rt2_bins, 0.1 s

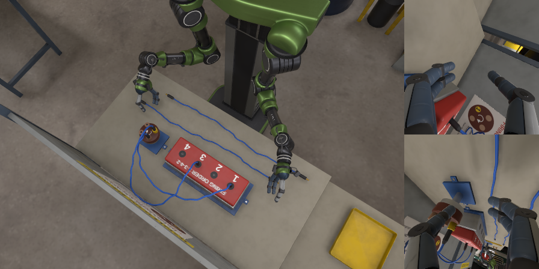R 428 -260 946, 39 40 -83, -92 13 -37, 59, tips 0 -39 145, 12 38 146, -12 38 146. L 468 487 977, 83 24 -50, 38 41 83, 60, tips 0 39 146, 12 -38 146, -12 -38 146. Base. Camera 740 387 2313, -23 -23 -95, -57 82 -6

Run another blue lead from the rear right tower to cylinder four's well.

0 125 124 123 117 132 132 135 128 128 128 128 128 128 128 128 128 121 129 120 131 146 119 134 128 128 128 128 128 128 128 128 128 128 128 128
